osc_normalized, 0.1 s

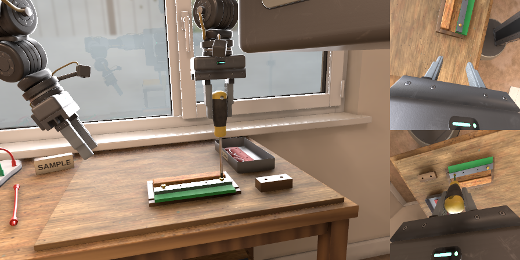R 454 -50 941, 0 0 -100, 36 93 0, 33. L 553 216 890, -17 -45 -88, -94 35 0, 56. Camera -41 326 1048, 82 -52 -23, -54 -84 -5

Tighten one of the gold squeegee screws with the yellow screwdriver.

[-0.003, -0.003, 0.000, 0.001, 0.000, -0.249, 0.98, 0.000, 0.000, 0.000, 0.000, 0.000, 0.000, -0.01]
